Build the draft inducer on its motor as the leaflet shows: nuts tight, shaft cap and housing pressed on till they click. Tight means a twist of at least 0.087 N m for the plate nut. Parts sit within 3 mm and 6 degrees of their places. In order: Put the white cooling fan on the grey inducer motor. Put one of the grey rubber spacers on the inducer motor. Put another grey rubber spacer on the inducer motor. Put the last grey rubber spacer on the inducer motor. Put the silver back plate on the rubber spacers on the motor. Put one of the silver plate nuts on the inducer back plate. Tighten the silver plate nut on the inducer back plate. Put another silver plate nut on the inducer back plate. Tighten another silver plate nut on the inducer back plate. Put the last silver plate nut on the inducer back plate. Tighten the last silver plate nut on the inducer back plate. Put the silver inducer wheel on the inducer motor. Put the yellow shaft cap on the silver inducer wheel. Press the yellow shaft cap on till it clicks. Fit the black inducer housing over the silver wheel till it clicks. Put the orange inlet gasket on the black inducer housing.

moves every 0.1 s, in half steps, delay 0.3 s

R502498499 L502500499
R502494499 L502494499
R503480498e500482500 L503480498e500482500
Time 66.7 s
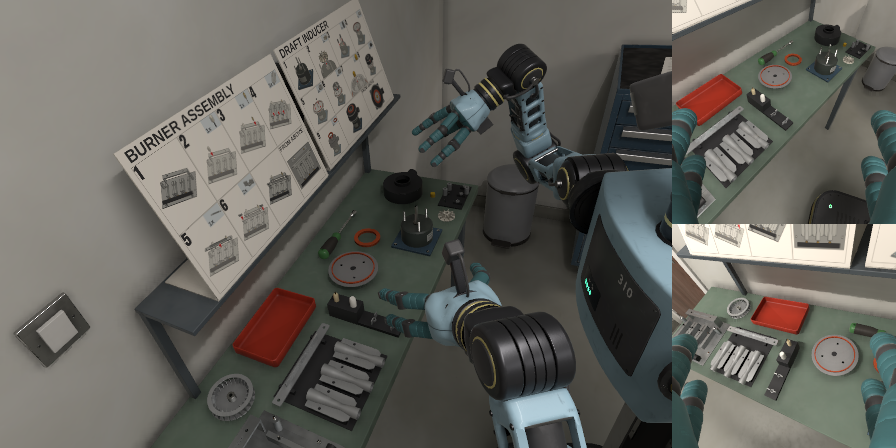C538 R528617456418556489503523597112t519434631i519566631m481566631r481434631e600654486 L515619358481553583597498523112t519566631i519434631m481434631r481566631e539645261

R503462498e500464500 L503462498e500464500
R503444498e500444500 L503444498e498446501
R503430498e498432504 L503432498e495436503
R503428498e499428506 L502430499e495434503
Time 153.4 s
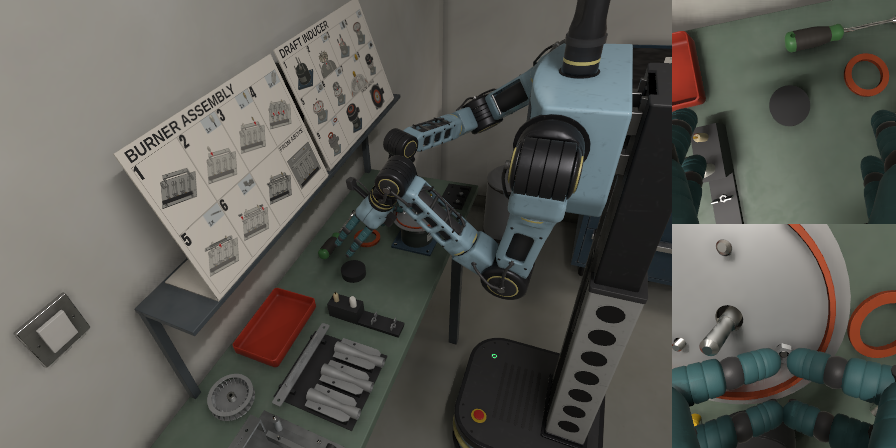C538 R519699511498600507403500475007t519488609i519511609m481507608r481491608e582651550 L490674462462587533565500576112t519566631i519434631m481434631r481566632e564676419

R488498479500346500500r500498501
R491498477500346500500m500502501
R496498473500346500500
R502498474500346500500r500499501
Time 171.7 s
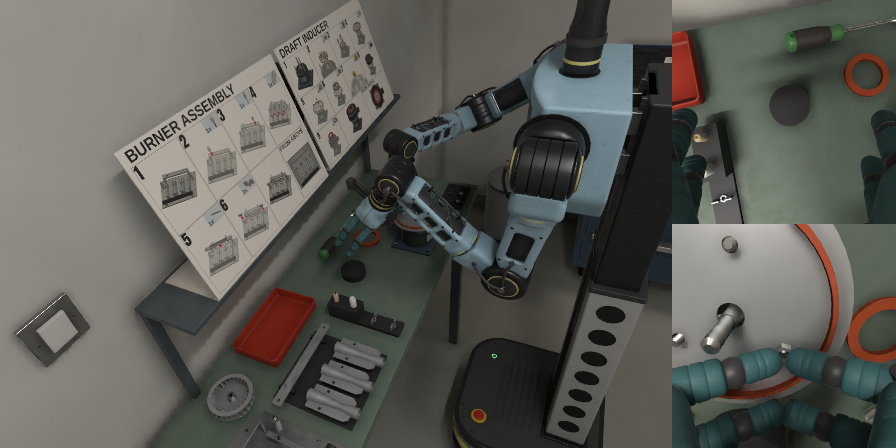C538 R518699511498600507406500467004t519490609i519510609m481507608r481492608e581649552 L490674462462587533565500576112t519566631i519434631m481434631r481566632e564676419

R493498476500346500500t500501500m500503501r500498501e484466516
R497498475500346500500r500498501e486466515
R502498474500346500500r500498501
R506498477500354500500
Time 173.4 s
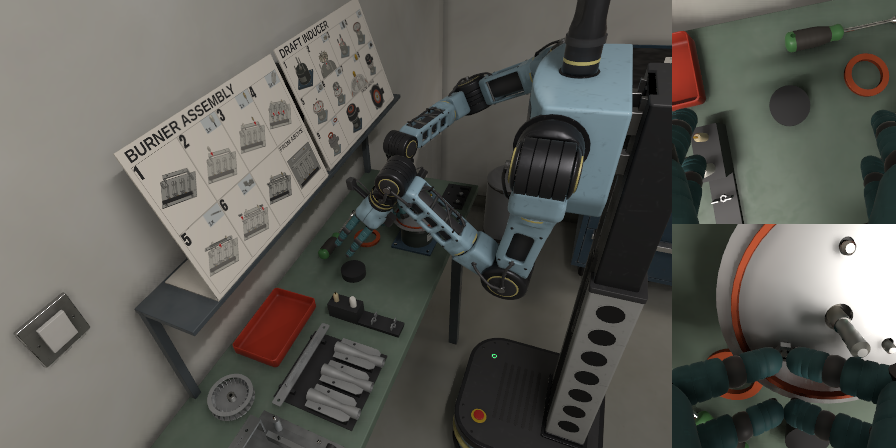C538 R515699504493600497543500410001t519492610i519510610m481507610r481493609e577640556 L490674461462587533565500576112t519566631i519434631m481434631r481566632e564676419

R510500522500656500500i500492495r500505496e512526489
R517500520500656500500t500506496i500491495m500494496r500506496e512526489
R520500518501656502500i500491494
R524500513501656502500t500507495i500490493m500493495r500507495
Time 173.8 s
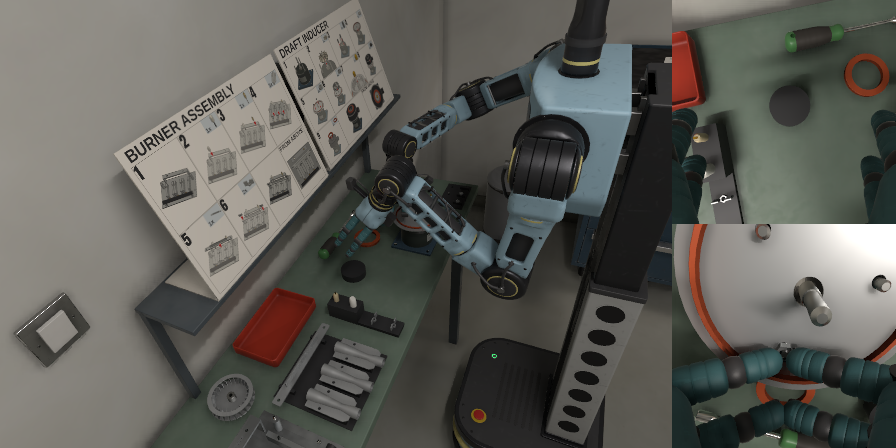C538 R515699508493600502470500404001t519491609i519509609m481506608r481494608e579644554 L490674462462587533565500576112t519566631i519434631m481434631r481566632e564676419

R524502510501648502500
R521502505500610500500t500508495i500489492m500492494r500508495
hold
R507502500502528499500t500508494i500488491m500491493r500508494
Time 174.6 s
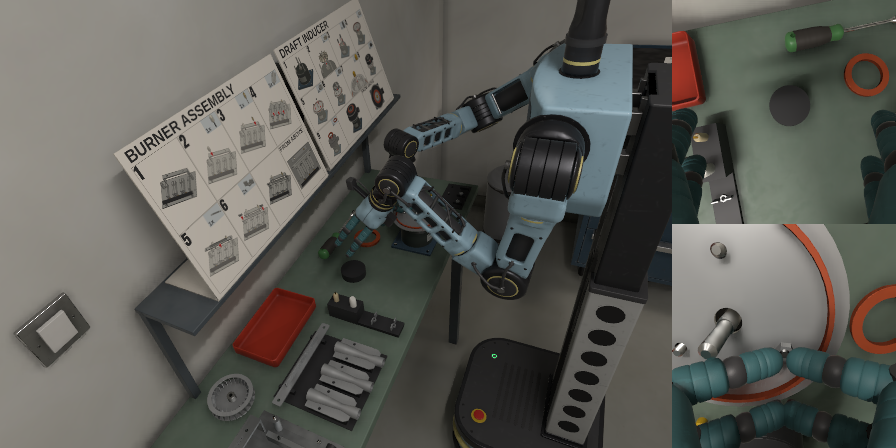C538 R520699511500600508400500495001t519492609i519509610m481505608r481494608e583651550 L490674462462587533565500576112t519566631i519434631m481434631r481566632e564676419

R499502498500484500500t500502498i500496497m500497498r500502498
R493502497500450500500t500499500i500501500m500501500r500499500
R487502495500410500500t500496500i500504500m500503500r500497500
R481502491500376500500
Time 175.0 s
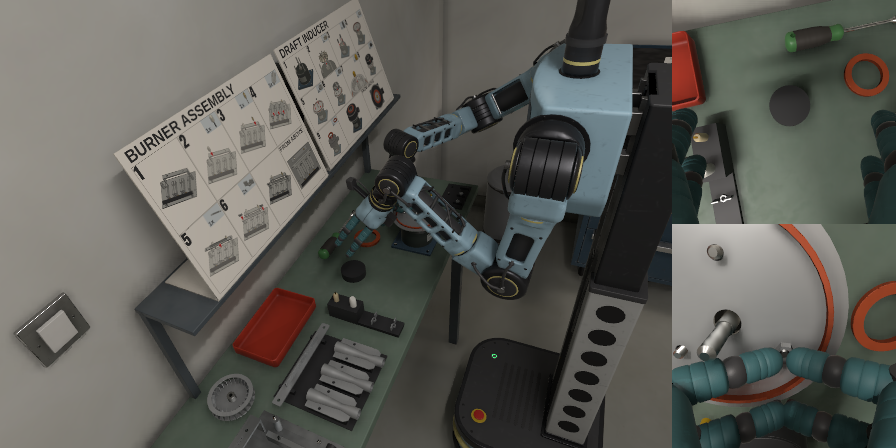C538 R520699511500600508400500494001t519492610i519509610m481505608r481494608e582651551 L490674462462587533565500576112t519566631i519434631m481434631r481566632e564676419

R482500488501356502500m500502499r500498499
R484498484501348502500i500501500
R488498479500346500500i500499500m500503500r500498500
R493498476500346500500m500503501r500498501
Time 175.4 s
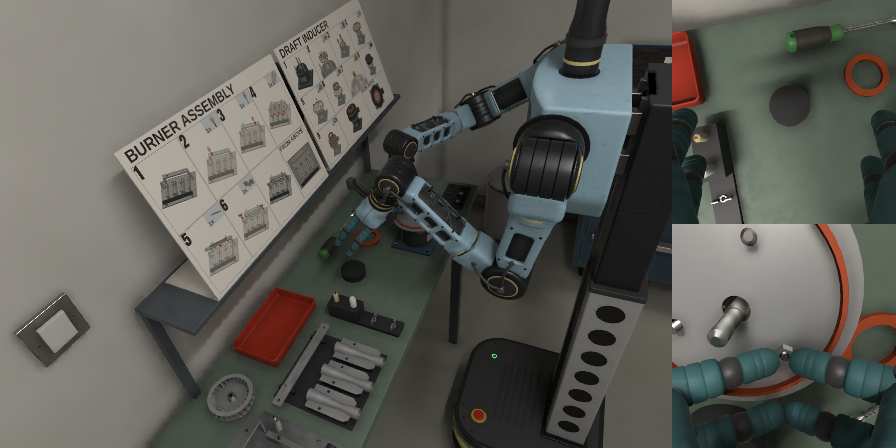C538 R518699510496600507413500450008t519488609i519512610m481508608r481492608e581647552 L490674462462587533565500576112t519566631i519434631m481434631r481566632e564676419

R496498473500346500500e484466511
R502498474500346500500t500501500
R506498477500354500500r500499501
R507498483500392500500
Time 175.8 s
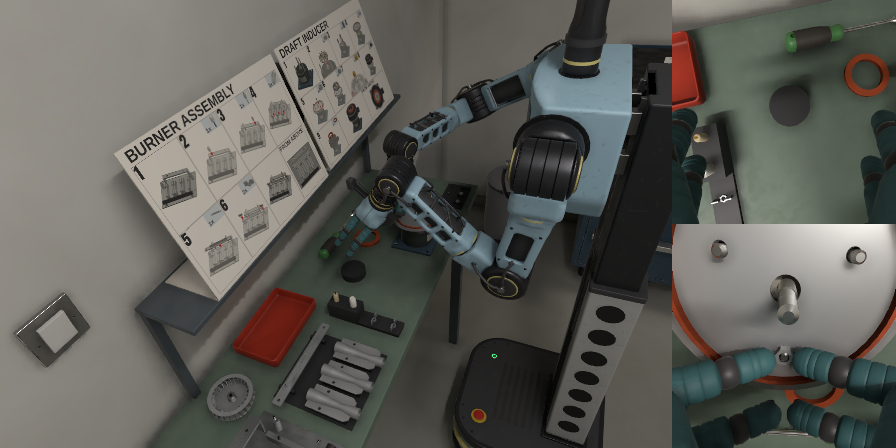C538 R515699507492600502478500402008t519488610i519512610m481510608r481490608e579643555 L490674462462587533565500576112t519566631i519434631m481434631r481566632e564676419

hold
R504498495500474500500
hold
hold
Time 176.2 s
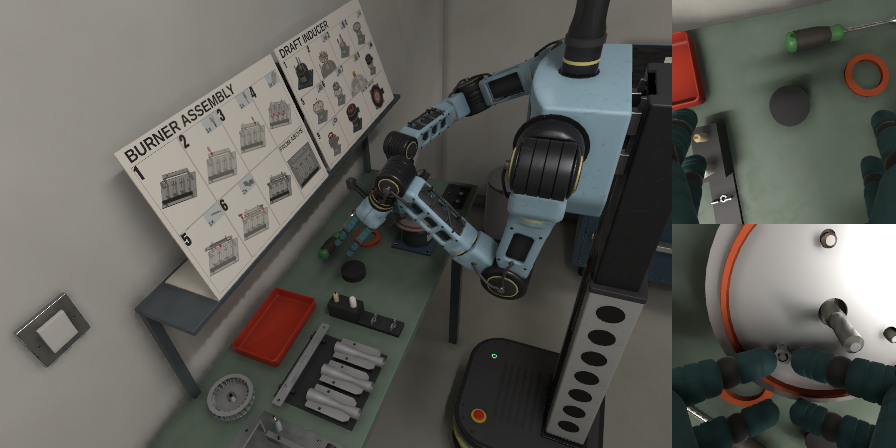C538 R516699503493600497549500413007t519489610i519512609m481511609r481489609e577639556 L490674462462587533565500576112t519566631i519434631m481434631r481566632e564676419

hold
R500500500500504500500t500505499i500495499m500495500r500505500
R500500503500514500500
R499500508500550500500t500500499i500495499
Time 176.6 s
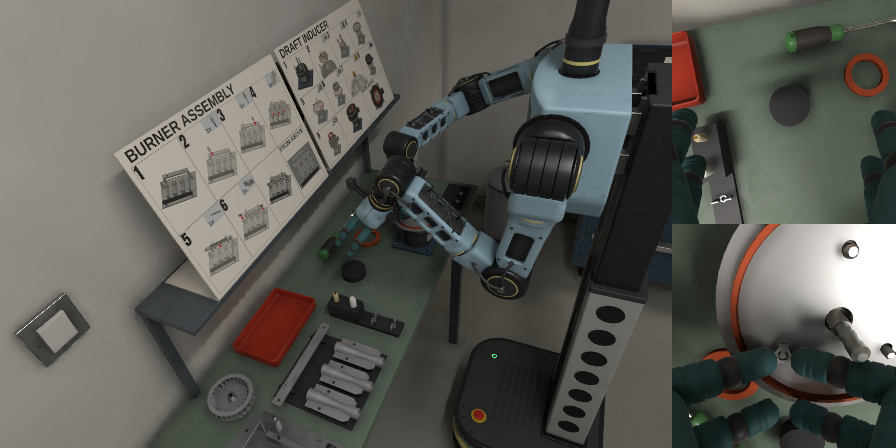C538 R516699503493600496554500416007t519489610i519512609m481511609r481489609e577639556 L490674462462587533565500576112t519566631i519434631m481434631r481566632e564676419

R498500514500590500500t500501500i500499500
R499502520500624500500t500503498i500495497m500497497r500503497
R500500524500644500500t500507496i500492494m500493494r500507494
R504502524501652502500t500508494i500489491m500490491r500510491
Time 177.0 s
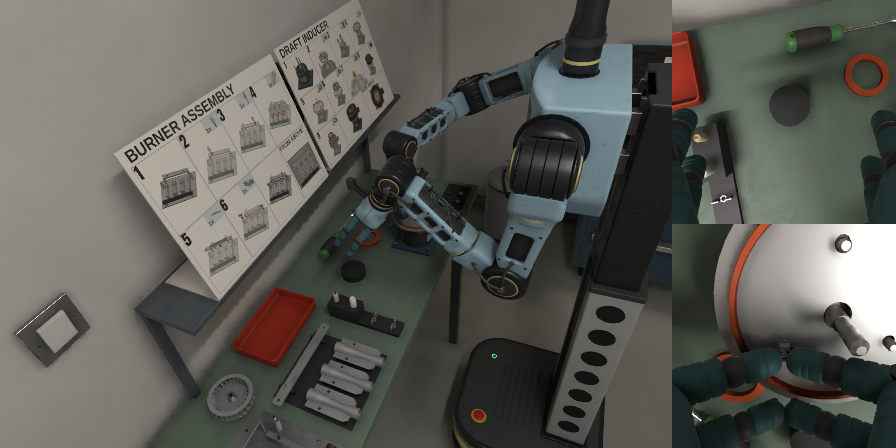C538 R516699504493600497537500407002t519490609i519509609m481507609r481493609e577640555 L490674461462587533565500576112t519566631i519434631m481434631r481566632e564676419

R509502523501656502500
R515500521501656502500t500508494i500488491m500491493r500509493e512526489
R518500519501656502500
R522500514501656502500
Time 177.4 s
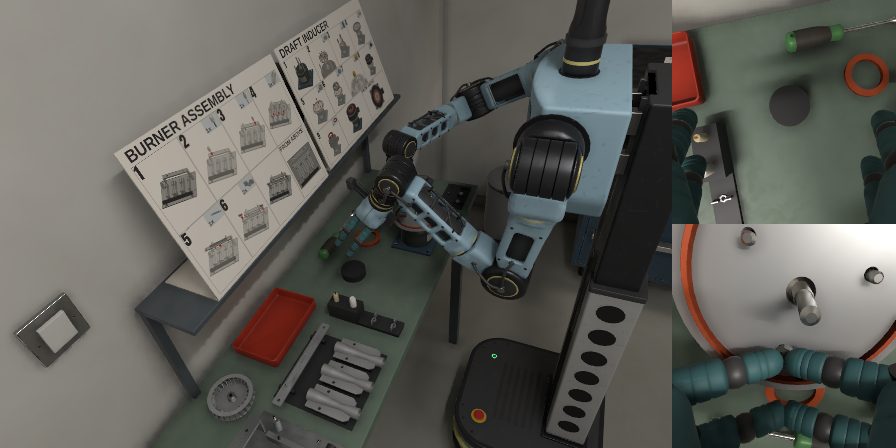C538 R516699508493600503460500408000t519492609i519508609m481505607r481495607e579644554 L490674462462587533565500576112t519566631i519434631m481434631r481566632e564676419

R522500511501648502500
R519500506500608500500
R512500504500562500500
hold
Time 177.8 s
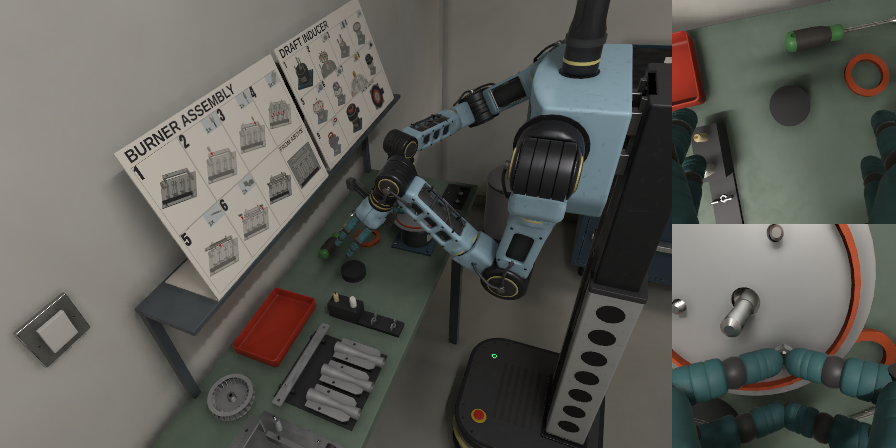C538 R519699510497600507405500468000t519492609i519508609m481505607r481495607e581649552 L490674462462587533565500576112t519566631i519434631m481434631r481566632e564676419

hold
hold
hold
R501502502500496500500t500506496i500491493m500494495r500507495
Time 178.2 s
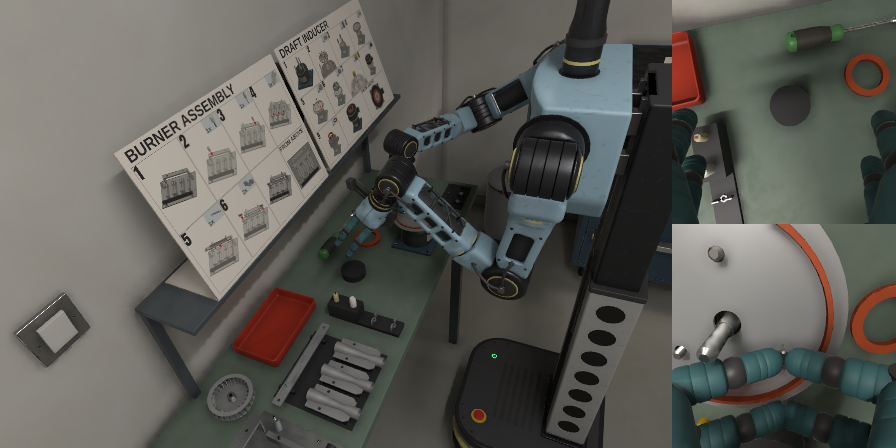C538 R520699511500600508400500495000t519492609i519508609m481505607r481495607e582651551 L490674461462587533565500576112t519566631i519434631m481434631r481566632e564676419

R498502501500486500500t500502499i500497498m500498499r500502499
R493502500500450500500t500499500i500501500m500501500r500499500
R488502496500410500500t500497500i500503500m500503500r500497500
R483502493500374500500
R482500488500356500500
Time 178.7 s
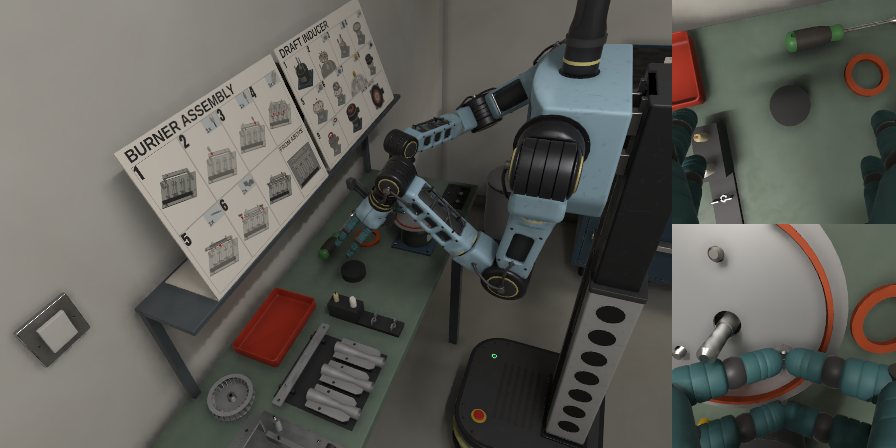C538 R520699511499600508400500492000t519492609i519508609m481506607r481494608e582650551 L490674461462587533565500576112t519566631i519434631m481434631r481566632e564676419

R483498483500348500500
R488498479500346500500t500499500i500502501
R493498476500346500500e483464514
R497498475500346500500i500500501m500501500r500498500
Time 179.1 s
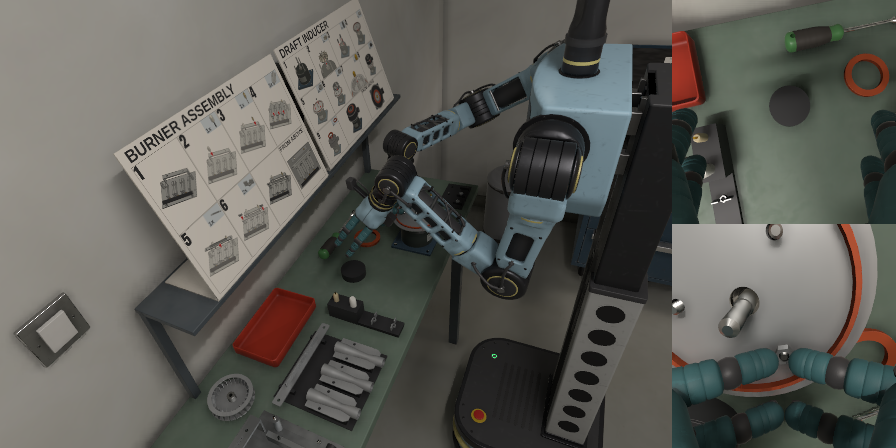C538 R517699510495600506425500434006t519489609i519511609m481508607r481492607e580646553 L490674462462587533565500576112t519566631i519434631m481434631r481566632e564676419

R502498474500346500500m500502501r500498501
R506498477500354500500r500497501
R506498484498392501500
Ri500500499m500502501r500499501
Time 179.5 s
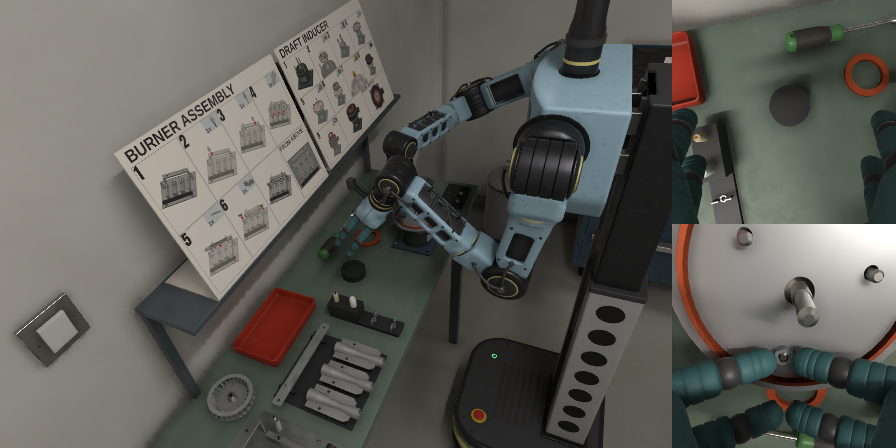C538 R515699506492600500499500400008t519488609i519512609m481509607r481491607e578641555 L490674462462587533565500576112t519566631i519434631m481434631r481566632e564676419

R504500495r500499501
R503500498500492500500m500501501
hold
hold
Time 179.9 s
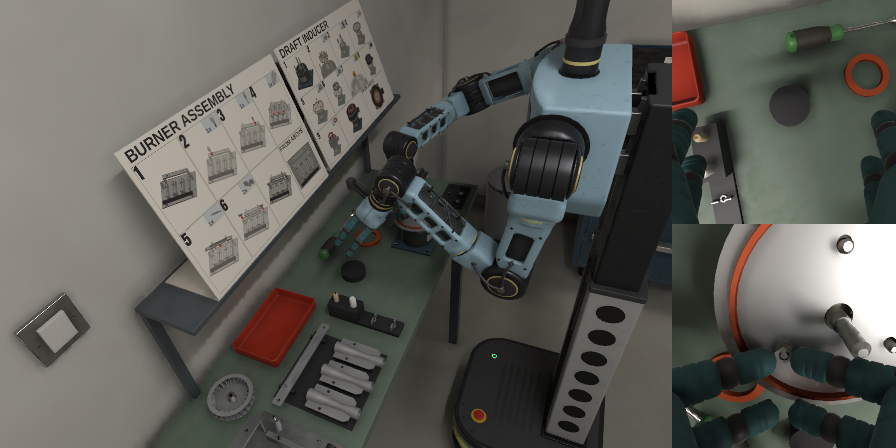C538 R516699503493600496553500415007t519488609i519511609m481511608r481489608e577639556 L490674462462587533565500576112t519566631i519434631m481434631r481566632e564676419

R500498500500504500500t500505500i500495500m500495500r500505500
R501498502500514500500
R497498507500550500500t500505500m500495500r500505500
R498500514500590500500t500499500i500501500m500495500r500505500
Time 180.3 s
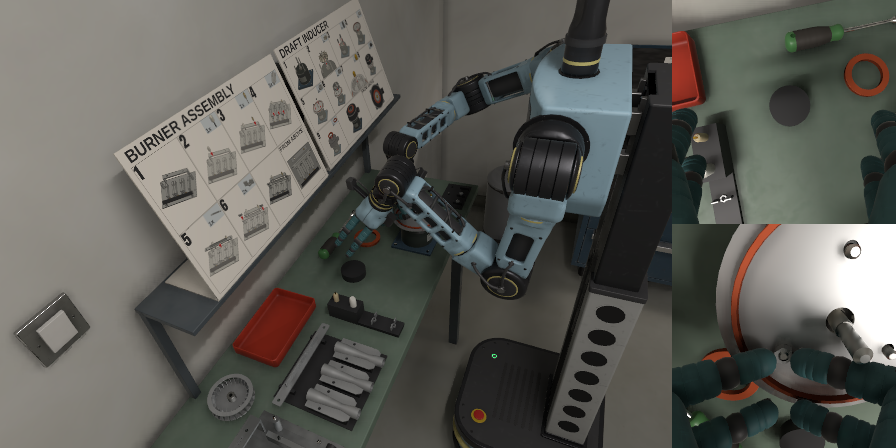C538 R516699503493600496554500416006t519489609i519511609m481511609r481489609e577639556 L490674462462587533565500576112t519566631i519434631m481434631r481566632e564676419

R498502518500624500500t500502498i500496497m500497498r500503498
R502502523500644500500t500505496i500492494m500493494r500507494
R506502523500652500500t500508494i500488491m500491490r500510490
R512500524501654502500m500491491r500509491
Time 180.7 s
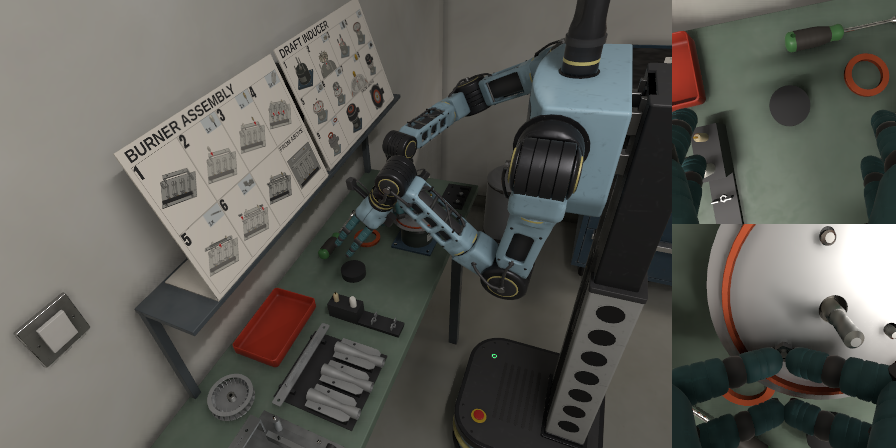C538 R515699505493600498520500402001t519491609i519509609m481506609r481494610e578641555 L490674462462587533565500576112t519566631i519434631m481434631r481566632e564676419

R515500521501654502500m500491493e512526489
R520500518501656502500r500509493
R524500513500656500500
R524500510500648500500
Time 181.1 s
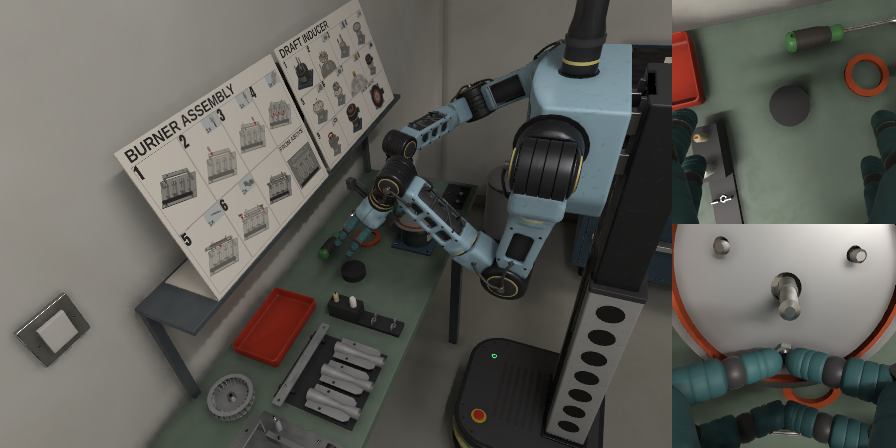C538 R516699509494600504442500419001t519491609i519509609m481505607r481495607e580645554 L490674462462587533565500576112t519566631i519434631m481434631r481566632e564676419

R519500503500608500500
R513500501
hold
R503500500502508499500
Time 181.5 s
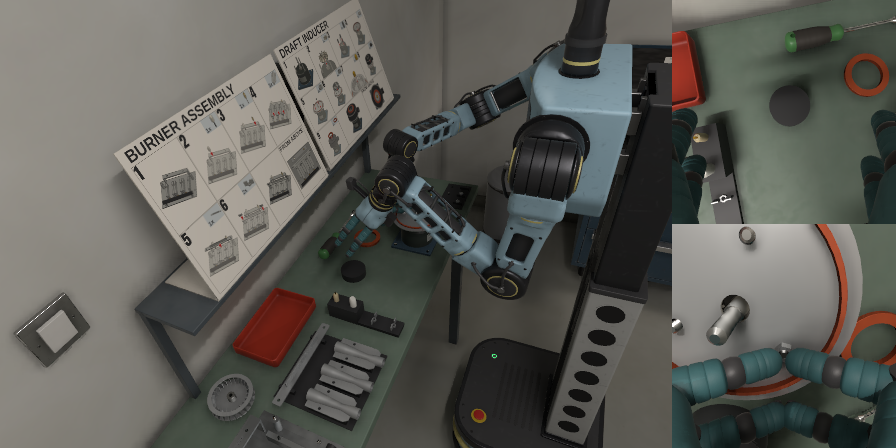C538 R519699511499600507401500484001t519491609i519509609m481505607r481495607e582650551 L490674462462587533565500576112t519566631i519434631m481434631r481566632e564676419

hold
hold
R502500499501496502500t500506495i500491493m500494495r500507495
R500502500501486502500t500502499i500497498m500498499r500502499
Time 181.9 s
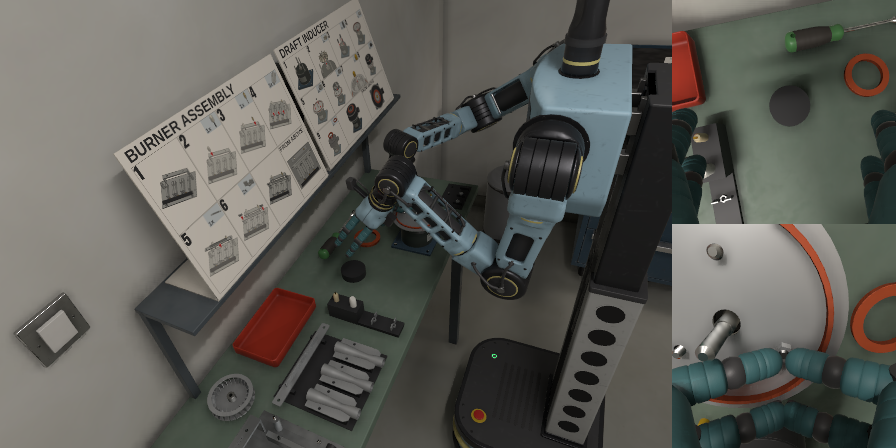C538 R520699511500600508400500495001t519491609i519509609m481505607r481495607e582651551 L490674462462587533565500576112t519566631i519434631m481434631r481566632e564676419

R493502497500450500500t500499500i500501500m500501500r500499500
R487502495500410500500t500497500i500503500m500503500r500497500
R483500490500376500500
R482500488500358500500
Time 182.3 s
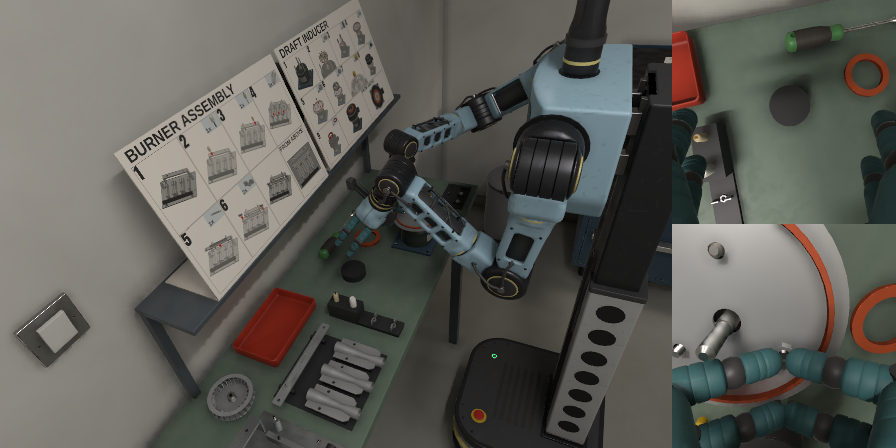C538 R519699511499600508401500488001t519492609i519509609m481506608r481494608e582650551 L490674462462587533565500576112t519566631i519434631m481434631r481566632e564676419

R484498484500350500500i500501500
R488498479500346500500
R491498477500346500500m500502500r500498500e483464514
R496498473500344500500m500502501r500497501
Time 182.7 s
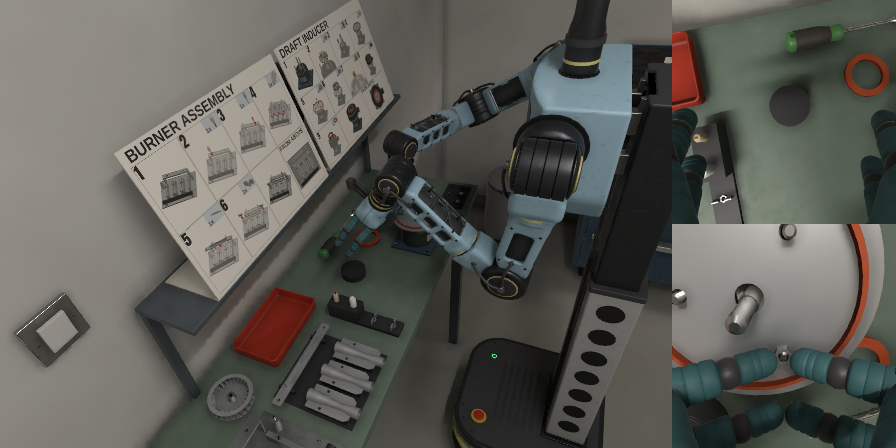C538 R516699509494600506432500426007t519489609i519511609m481509607r481492608e580646553 L490674462462587533565500576112t519566631i519434631m481434631r481566632e564676419

R502498474500346500500m500502501
R506498477500352500500m500502501r500498501
R507498483500392500500
Rm500501501
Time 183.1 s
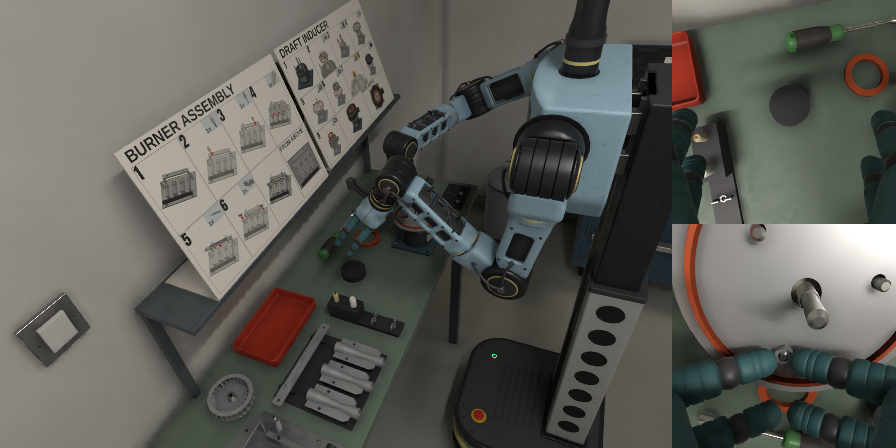C538 R515699505492600500510500400007t519489609i519511609m481510608r481490608e578641555 L490674462462587533565500576112t519566631i519434631m481434631r481566632e564676419

R504500495499474498500
hold
R502500499500498500500
hold
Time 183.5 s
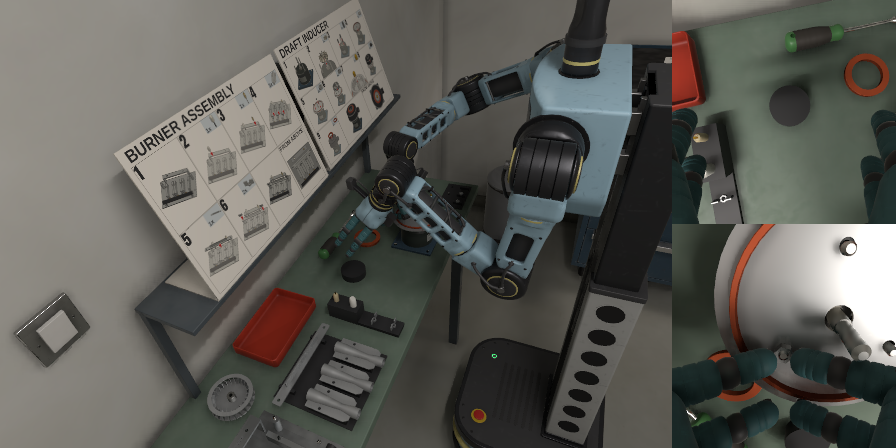C538 R516699503493600496553500416007t519489609i519511609m481511609r481489609e577639556 L490674462462587533565500576112t519566631i519434631m481434631r481566632e564676419

hold
R503498500500504500500t500505500i500495500m500495500r500504500
R501498502500514500500
R499498508500550500500m500495500r500505500
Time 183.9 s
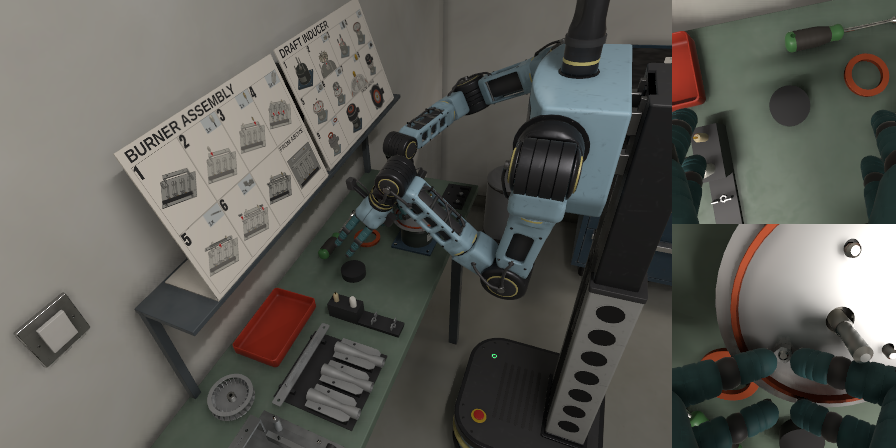C538 R516699503493600496554500416007t519489609i519511609m481512609r481489609e577639556 L490674462462587533565500576112t519566631i519434631m481434631r481566632e564676419

R498500514500590500500t500498500i500501500m500495500r500505500
R498502518500624500500t500502498i500497498m500498498r500501499
R502502523500644500500t500505496i500493495m500495495r500505496
R504502524501652502500t500508495i500489492m500491491r500509492
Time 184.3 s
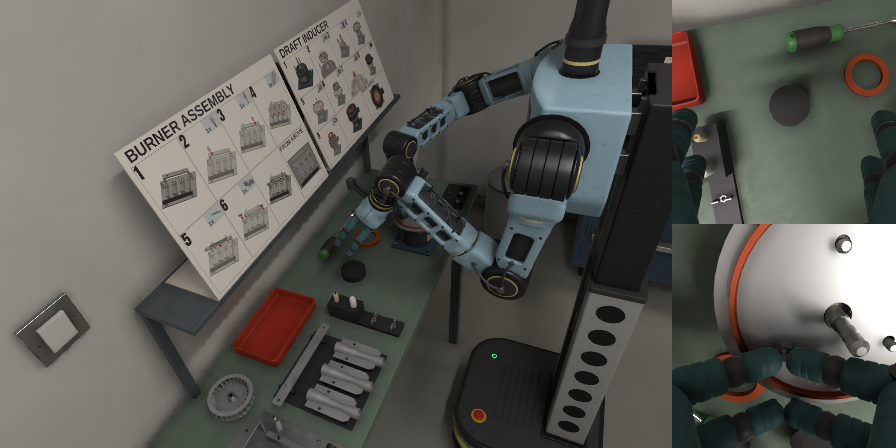C538 R515699504493600497537500407001t519491610i519509609m481507609r481493609e577639556 L490674462462587533565500576112t519566631i519434631m481434631r481566632e564676419

R509500523501654502500t500509494i500488491m500490492r500510492e513526491
R515500521501654502500e512526489
R518502519501654502500
R522502514500654500500
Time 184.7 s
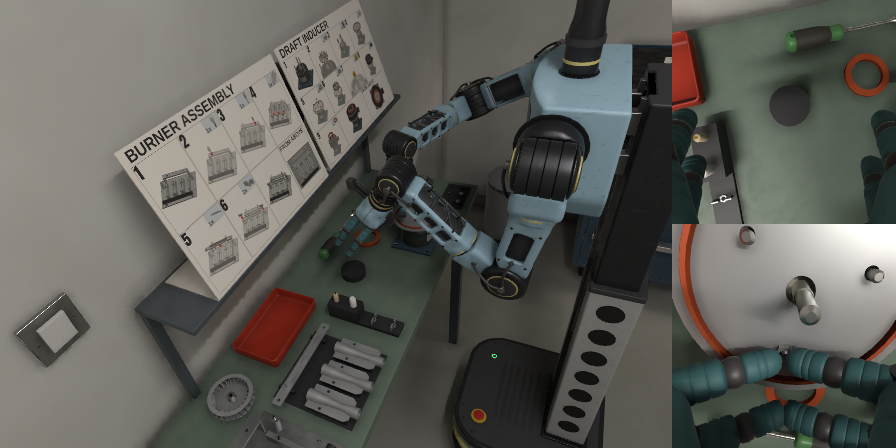C538 R516699508493600503460500408001t519491609i519509609m481505607r481495607e579644554 L490674462462587533565500576112t519566631i519434631m481434631r481566632e564676419

R524502510500648500500
R519502506500610500500
hold
hold
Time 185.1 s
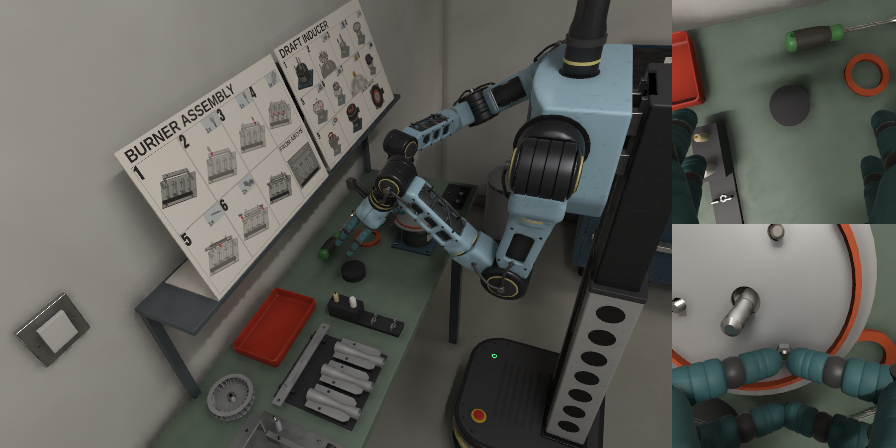C538 R519699511498600507405500468001t519491609i519509609m481505607r481495607e581648552 L490674461462587533565500576112t519566631i519434631m481434631r481566632e564676419

hold
hold
hold
R501502502501496502500t500506495i500490493m500493495r500506495
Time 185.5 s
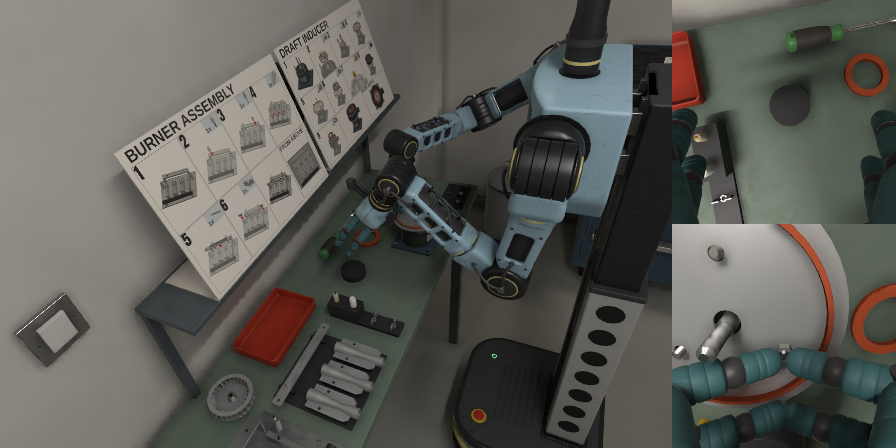C538 R520699511500600507400500495001t519491609i519509609m481505607r481495607e582651551 L490674461462587533565500576112t519566631i519434631m481434631r481566632e564676419

R500502500501486502500t500502499i500497498m500498499r500502499
R494502499500450500500t500499500i500501500m500501500r500499500
R488502496500408500500t500497500i500503500m500503500r500497500
R483502493502374499500i500503500
R481500487500356500500
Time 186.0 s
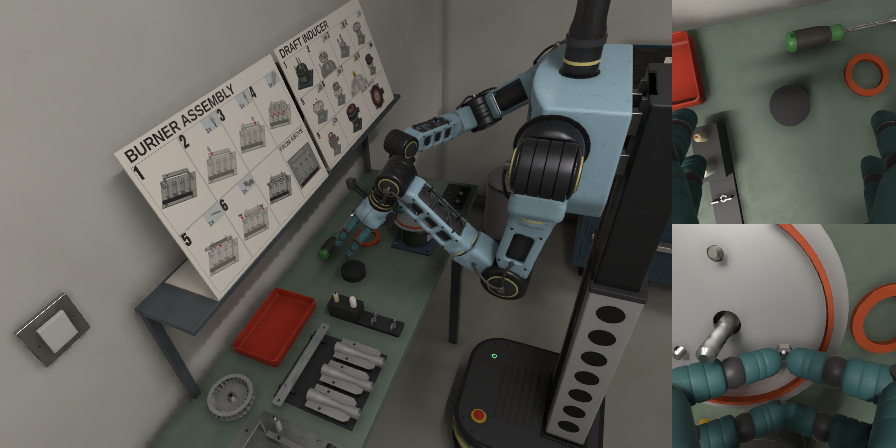C538 R520699511499600508400500492002t519491609i519509609m481506608r481494608e582650551 L490674461462587533565500576112t519566631i519434631m481434631r481566632e564676419

R483498483500348500500
R487498478500346500500m500502500r500499500e481462515
R491498477500346500500m500503500r500498500
R497498475500346500500m500503501r500498501
